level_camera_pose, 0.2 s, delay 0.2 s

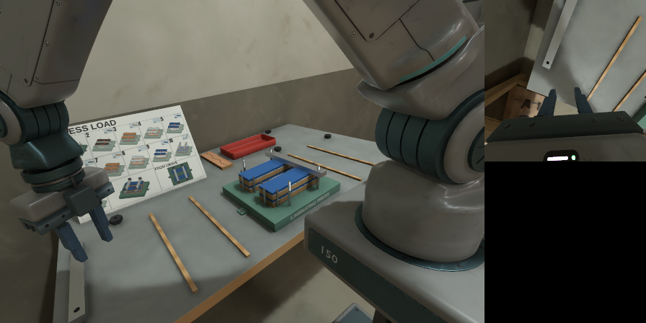R -282 259 285, 1 100 -1, 42 0 91, 36. Base. Camera 404, -4 42 91, 99 10 0
R429565321501600499542500591036 B500500500

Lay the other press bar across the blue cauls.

R408568332500600499563500577036
